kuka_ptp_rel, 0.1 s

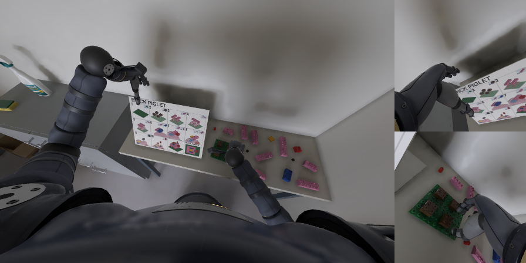R joints -5 16 -33 111 -23 -79 48, 410 -159 822, -3 -14 -99, 97 -23 1, 43, tips 15 17 124, 24 76 126, 6 76 125, -10 40 65, -21 39 58. L joints 35 42 -17 117 40 -98 31, 535 283 1110, 0 0 -100, -100 0 0, 96, tips 15 12 123, 21 -106 124, 4 -106 125, -13 -107 122, -28 -104 102. Torso joints 811. Base. Camera 118 8 1507, 52 5 -85, 9 -100 0

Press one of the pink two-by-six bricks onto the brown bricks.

R: PTP_REL {A1 -0.35, A2 4.56, A3 1.63, A4 1.18, A5 5.51, A6 2.79, A7 -1.87}
R: GRIP(43.8)
L: PTP_REL {A1 -0.11, A2 0.06, A3 0.08, A4 -0.01, A5 0.03, A6 0.11, A7 -0.04}
